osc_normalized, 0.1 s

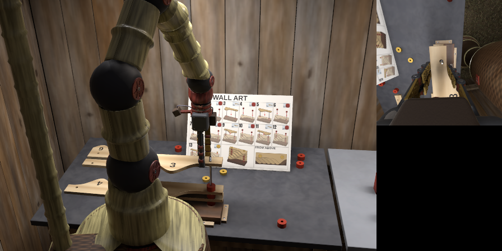R 393 -181 214, -1 0 -100, -98 18 1, 46. Camera -888 -145 1015, 88 1 -47, -2 -100 -4

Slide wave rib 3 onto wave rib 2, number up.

[0.002, -0.001, -0.112, 0.000, 0.000, 0.000, 0.51]
